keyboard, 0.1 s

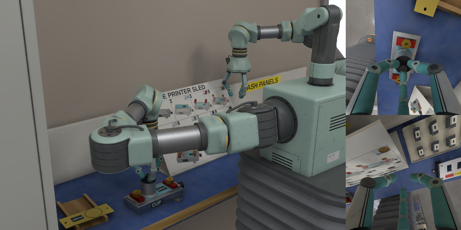R 256 451 1601, 0 100 0, 99 0 -16, 35, tips 0 -25 146, 22 12 147, -22 13 147. L -78 577 1135, -1 100 0, -98 -1 17, 19, tips 0 18 146, 15 -9 145, -15 -8 145. Base. Camera 672, 0 32 95, 100 1 0

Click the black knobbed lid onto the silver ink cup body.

R> x1 L> z13 thumb 0 1 0
